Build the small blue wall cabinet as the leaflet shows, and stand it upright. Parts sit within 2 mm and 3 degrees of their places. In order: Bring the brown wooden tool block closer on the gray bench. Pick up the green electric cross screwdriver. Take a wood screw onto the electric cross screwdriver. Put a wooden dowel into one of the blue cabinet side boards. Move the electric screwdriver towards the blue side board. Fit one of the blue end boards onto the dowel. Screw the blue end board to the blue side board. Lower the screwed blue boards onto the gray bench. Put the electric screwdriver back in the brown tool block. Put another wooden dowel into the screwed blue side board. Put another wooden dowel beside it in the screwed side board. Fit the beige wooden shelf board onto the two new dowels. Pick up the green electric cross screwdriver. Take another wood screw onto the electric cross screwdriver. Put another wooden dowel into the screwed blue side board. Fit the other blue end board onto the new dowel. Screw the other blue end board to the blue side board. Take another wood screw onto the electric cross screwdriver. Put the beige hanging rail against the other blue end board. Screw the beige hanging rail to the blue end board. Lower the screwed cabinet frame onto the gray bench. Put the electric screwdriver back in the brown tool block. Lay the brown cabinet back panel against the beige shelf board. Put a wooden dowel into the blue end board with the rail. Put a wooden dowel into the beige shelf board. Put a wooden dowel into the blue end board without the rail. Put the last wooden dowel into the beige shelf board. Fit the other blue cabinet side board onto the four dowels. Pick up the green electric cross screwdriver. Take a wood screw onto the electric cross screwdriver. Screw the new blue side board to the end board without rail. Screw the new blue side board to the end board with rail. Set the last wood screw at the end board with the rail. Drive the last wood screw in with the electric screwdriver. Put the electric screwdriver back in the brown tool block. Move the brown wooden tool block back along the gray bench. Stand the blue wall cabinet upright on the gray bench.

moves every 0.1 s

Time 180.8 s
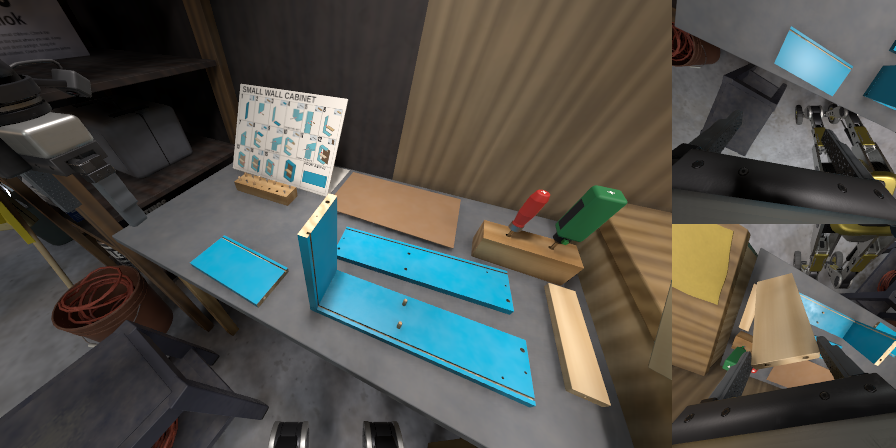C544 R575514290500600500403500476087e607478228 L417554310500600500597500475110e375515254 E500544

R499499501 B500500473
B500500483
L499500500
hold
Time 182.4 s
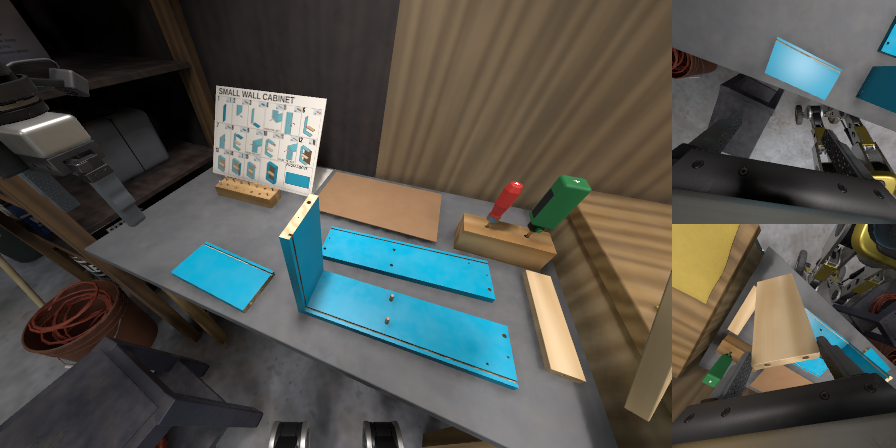C544 R575529283494600504413497451087e616490220 L417553310500600500597500475110e375516253 E500544

R497517493504473504500e523537504
R497515494504473504500e520537507
R496514494504474504500e517536508
R495512495504474504500
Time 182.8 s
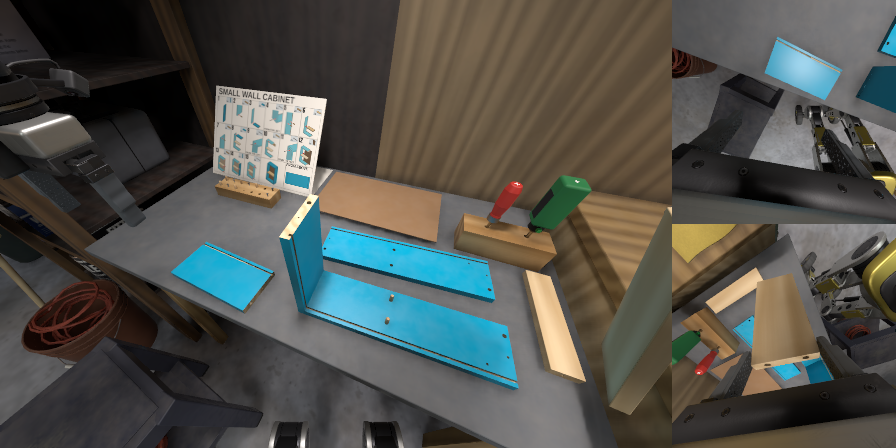C544 R574537281485599507440496420087e625506222 L417554310500600500597500475110e375516253 E500544

R495511496503474504500
R495509497503474504500e508526511
R494508497504474505500e504516501
R493507497504474505500e502511501
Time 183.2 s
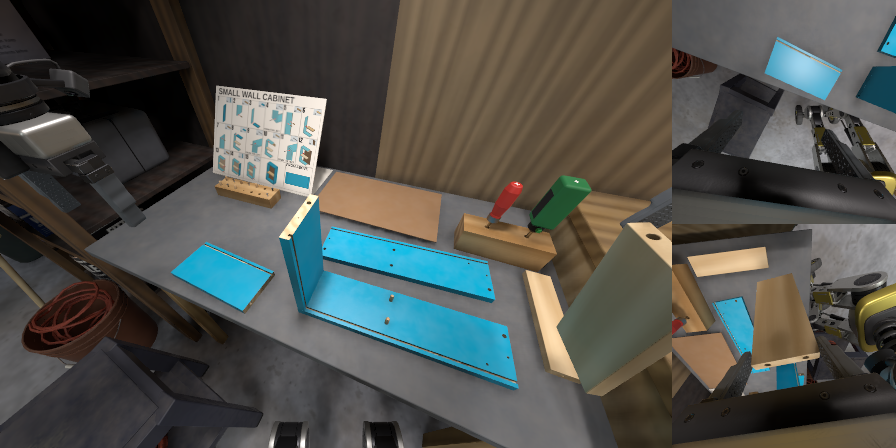C544 R572542279475597505480499402087e628518226 L417554310500600500597500475110e375516253 E500544

R493506497503474504500
R493505498503474504500
R492503500503474504500
R492502500503473504500
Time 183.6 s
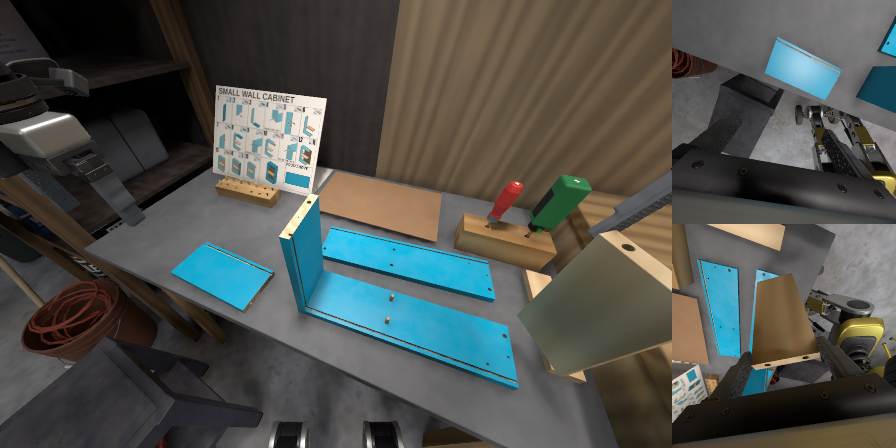C544 R568544278468595498519504402087e630524232 L417553310500600500597500475110e375516253 E500544

R492502501503473504500e500526530
R491502501503474504500e497526536
R490501501502474503500e494525540
R490500502502473502500e492517538
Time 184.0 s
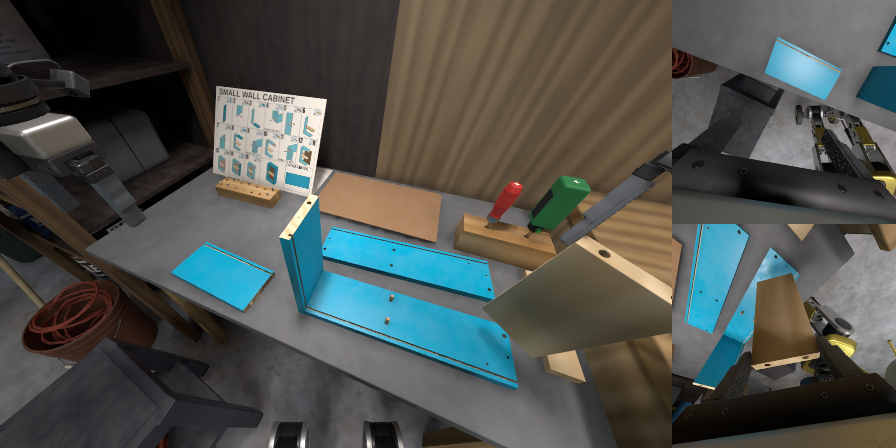C544 R564545279465593488555510417087e629535247 L417554310500600500597500475110e375516253 E500544

R491499502502473502500e492509531
R491499502502473502500e491503528
R490499503501473502500e491500527
R490499504501473502500e491493524
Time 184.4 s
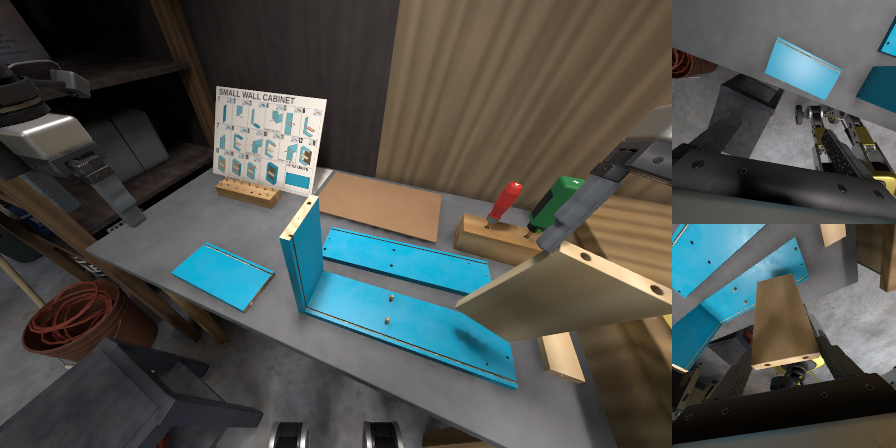C544 R560545280470593477583514446087e625538260 L417554310500600500597500475110e375516253 E500544

R490498504501474501500e492487521
R490498504501474501500e492482519
R490498505501473500500e491480518 Le500499500
R491498506501473500500e489478518
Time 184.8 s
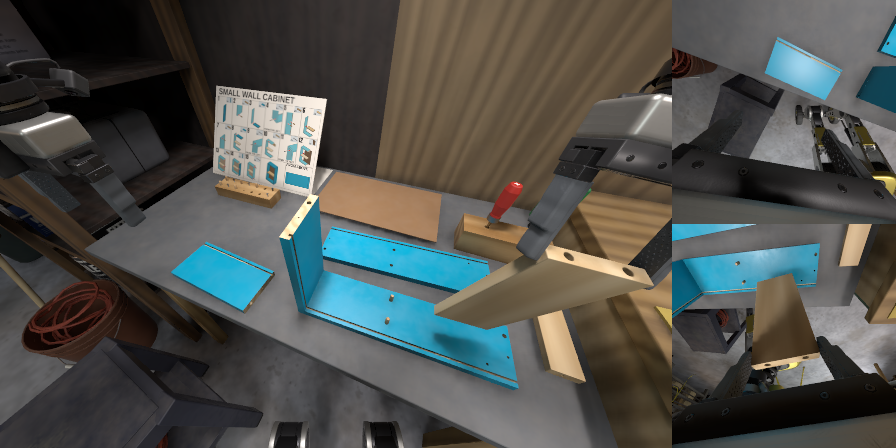C544 R556544282481593468597515483087e621531269 L417554310500600500597500475110e375516253 E500544

R491498506501473499500e488477518
R490498506501474499500e487476517
R490498507500474498500e484475518
R490499508500473498500e482476518
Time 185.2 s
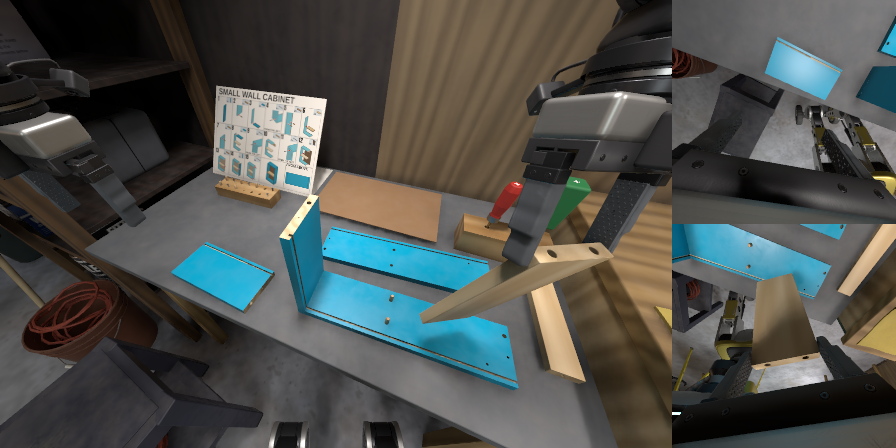C544 R552544284497593463597512522087e615521277 L417554310500600500597500475110e375516253 E500544

R490499508500473498500e480476517
R489499508501473497500e479474515
R489500509501473497500e477474514
R489500510501473497500e477476512
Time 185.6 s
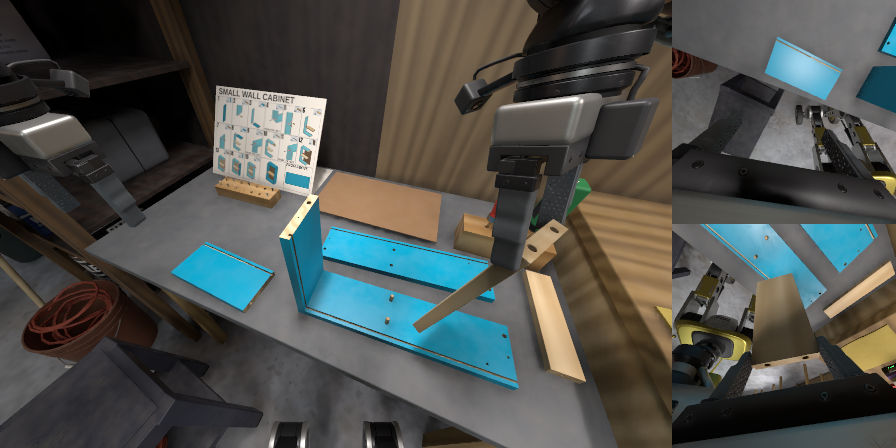C544 R548544288515593466580508559087e605510284 L417554310500600500597500475110e375516253 E500544

R490501509500474496500e476479512
R489501510500474495500e474479511
R487502511500474495500e473481511
R483505512501476495500e470485512
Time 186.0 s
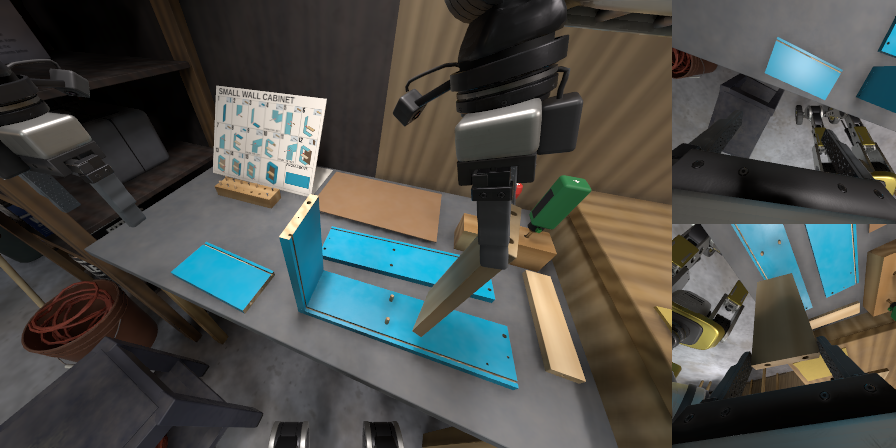C544 R543544292533591476552504585087e594501289 L417554310500600500597500475110e375516253 E500544

R478510514500481495500e465485513
R469517518499489495500e457491517
R466521519500495495500e456500519
R472521514500497496500e464507516
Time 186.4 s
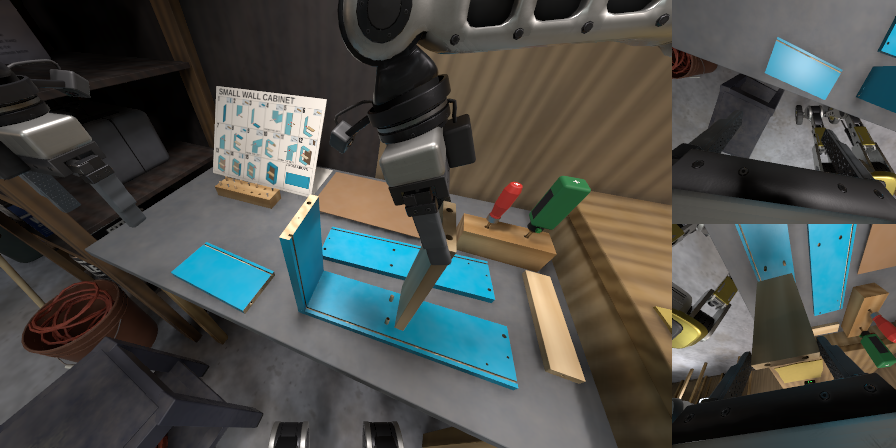C544 R532550298544588482535501594087e577498296 L417554310500600500597500475110e375516253 E500544

R482516508500498497500e476507510
R492508503500500499500
hold
hold
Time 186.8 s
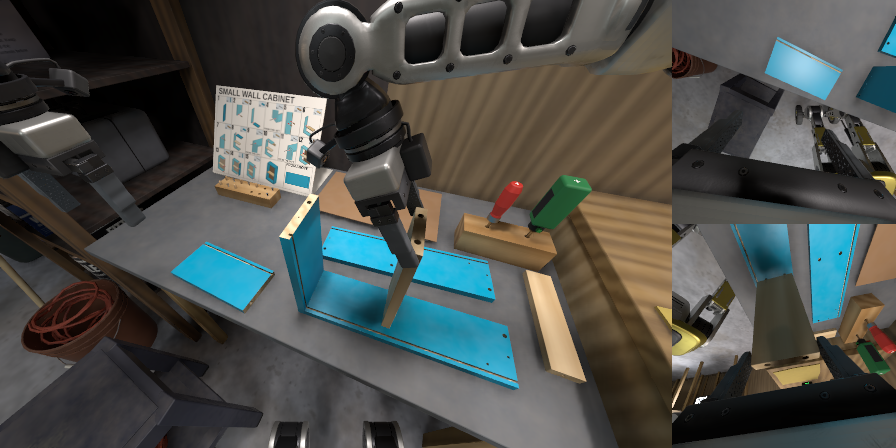C544 R526555301547587483533500594087e571499298 L417553310500600500597500475110e375516253 E500544

hold
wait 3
R500500501500500499500
R501500502499500498500
R501500501
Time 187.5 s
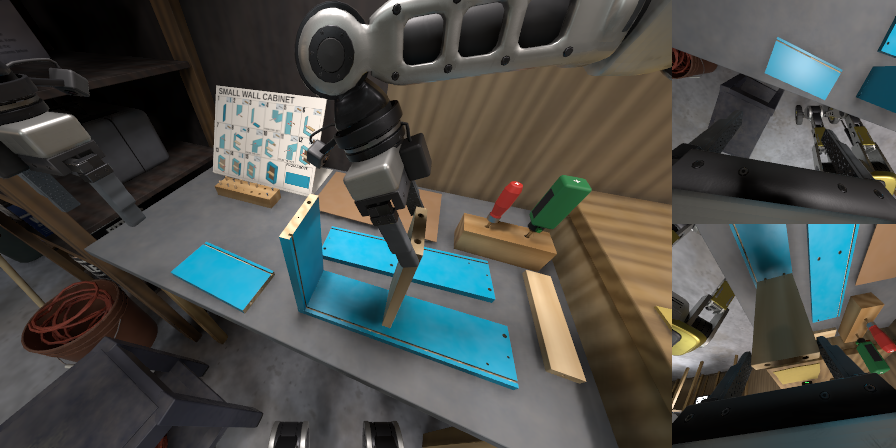C544 R526555302548586483533500594087e570500299 L417553310500600500597500475110e375516253 E500544

hold
R500501500
R500502500
R500504500
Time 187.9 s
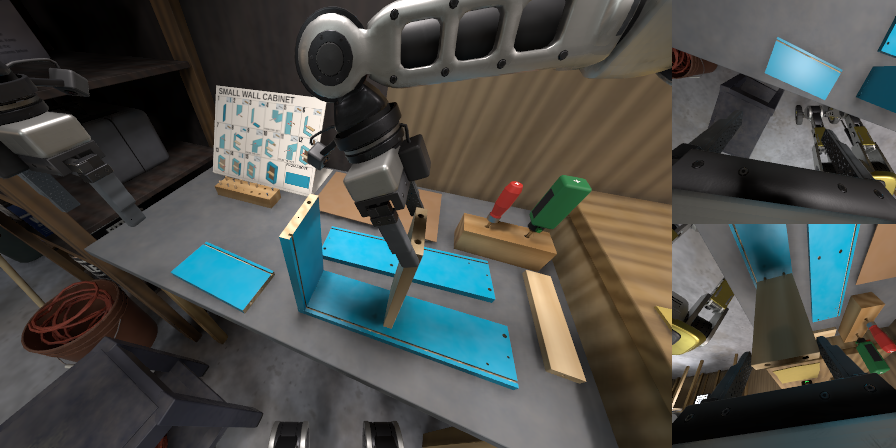C544 R526556302548586483533500594087e570500299 L417553310500600500597500475110e375516253 E500544

R500505500
R500505500
R500503500
R501503500
R501503500
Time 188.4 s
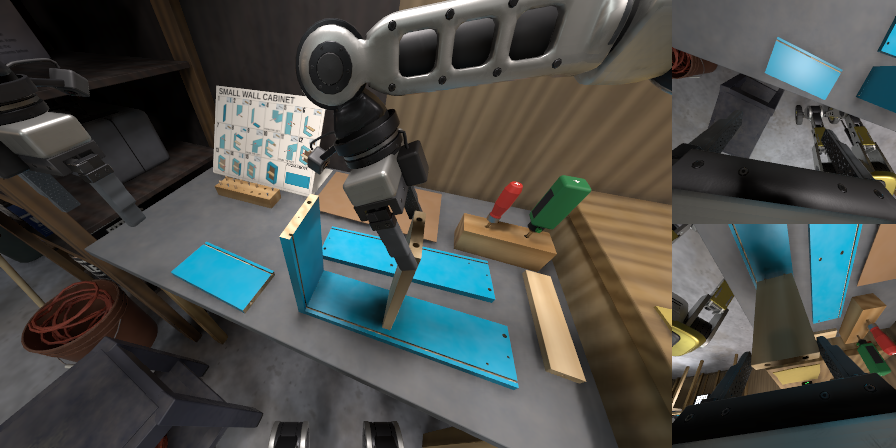C544 R526558302548586483533501594087e570501299 L417553310500600500597500475110e375516253 E500544

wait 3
R501504500
R501507500
R501509500
R501510500
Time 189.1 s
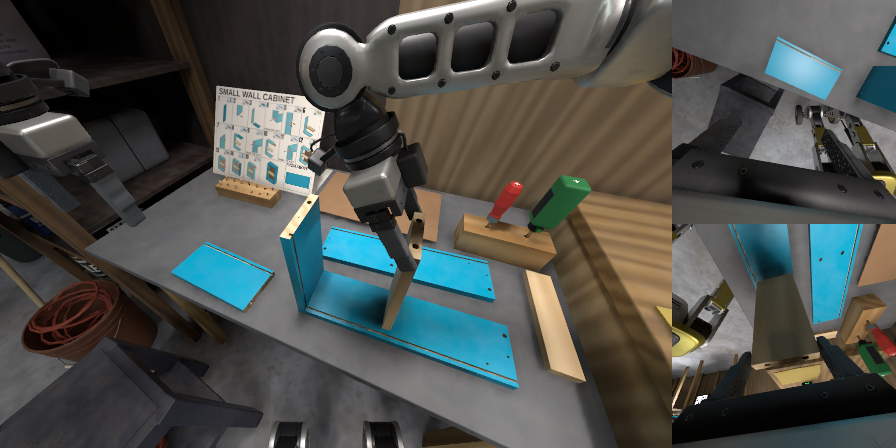C544 R526558302548586483533500594087e570501300 L417553310500600500597500475110e375516254 E500544

R501511500
R501511501
R501512501
hold
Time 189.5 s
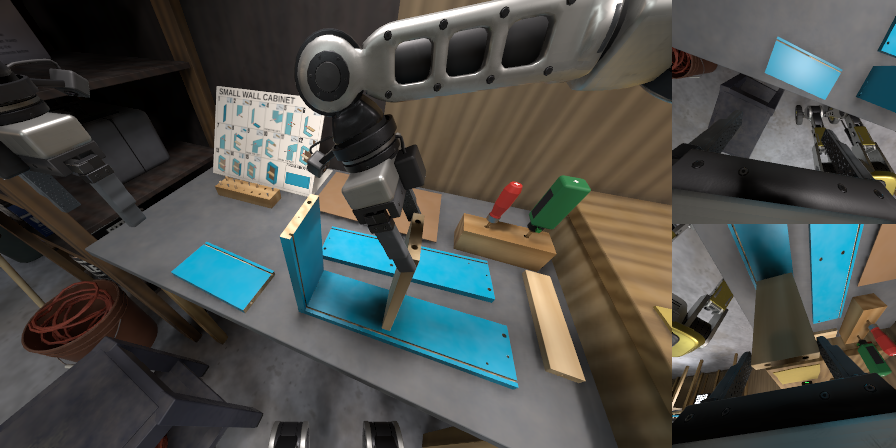C544 R526559302549585482533500594087e570502300 L417554310500600500597500475110e375516254 E500544

hold
hold
R501504500
R501498500
R501497500
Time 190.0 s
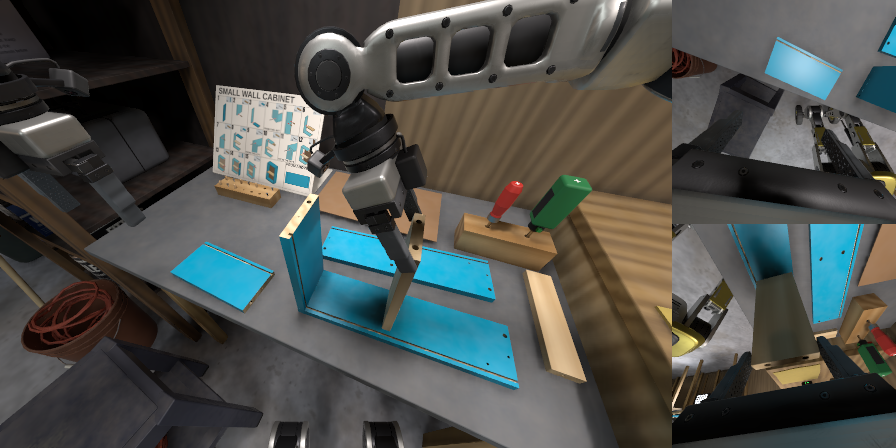C544 R526558302549585482533501594087e570502300 L417553309500600500597500475110e375516253 E500544

R501497500500500501522
hold
hold
R499500500
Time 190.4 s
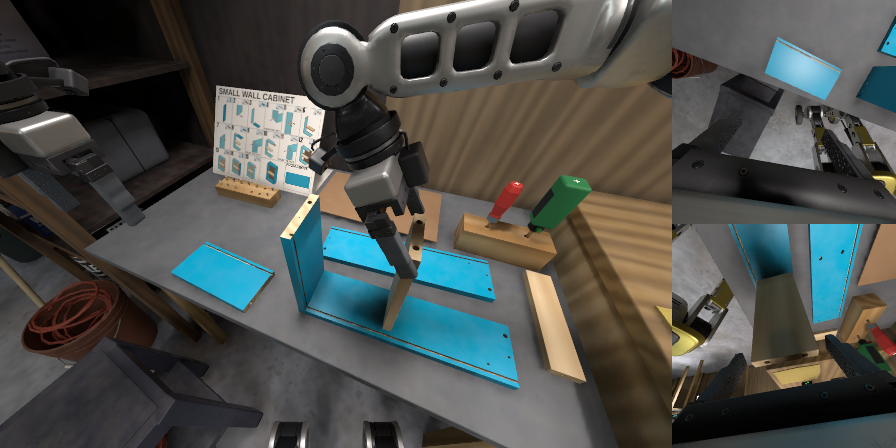C544 R526558302548586482533501594109e571502299 L417553310500600500597500475110e375516253 E500544

hold
hold
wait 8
R500498500
R499490500
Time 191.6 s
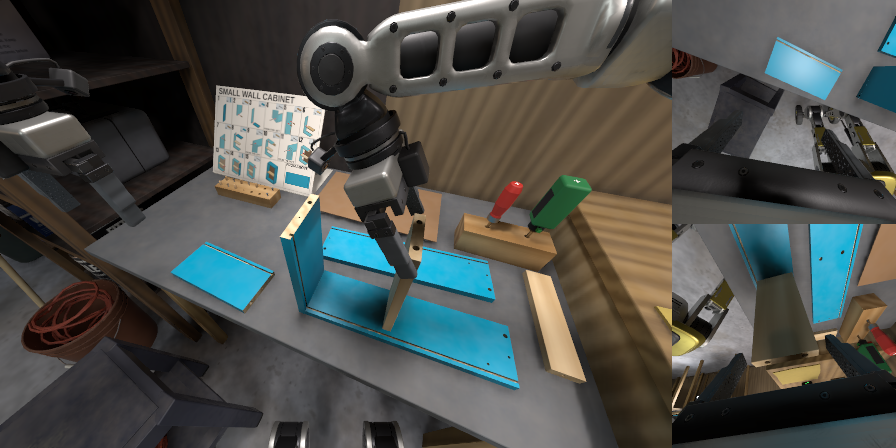C544 R526557302548586482533501594109e570502299 L417553310500600500597500475110e375516253 E500544

R497480501
R495470502500502500500e495483493
R495465502501505500500e494476489 L502500500500499500500
R497475500501515501500e498481490 L513498498499494498500
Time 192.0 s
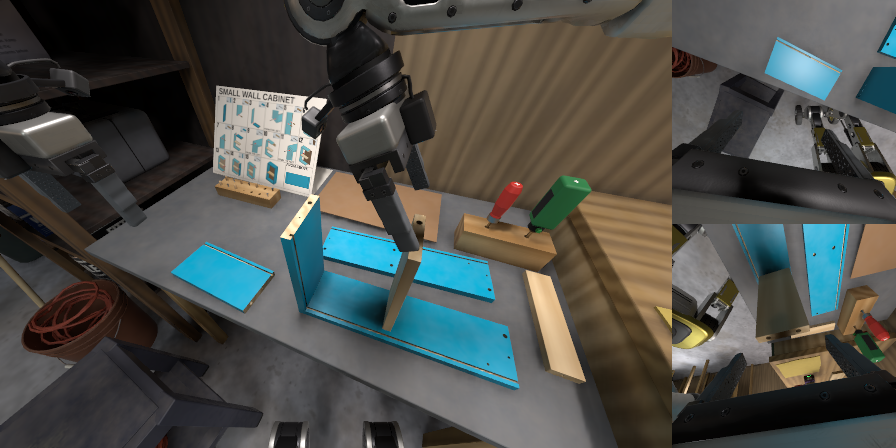C544 R524545302547586481539500592109e569495297 L418554309500600500597500476110e375516254 E500544

R499490499500525501500e505492494 L527495496498488495500
R502499500500532501500e511499497 L544492495496481493500
R502503500501535501480 L557491492494476491487
R502505499502536501500e519501495 L563492490494475491500
